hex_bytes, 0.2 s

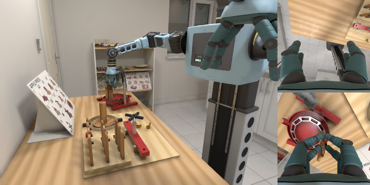R -175 284 1117, 0 100 1, -40 1 -92, 1, tips 19 -8 131, 19 9 130, -19 11 131, -19 -14 131. L 195 45 326, 0 100 0, -51 0 86, 112, tips 19 66 131, 19 -66 131, -19 -66 131, -19 66 131. Base. Camera 1212, 0 28 96, 100 0 0

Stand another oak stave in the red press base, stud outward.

800800800800800800C668007B67F68008458098008517FF8007CB800800800800800800800000800800800800800800800800800800800800800800800
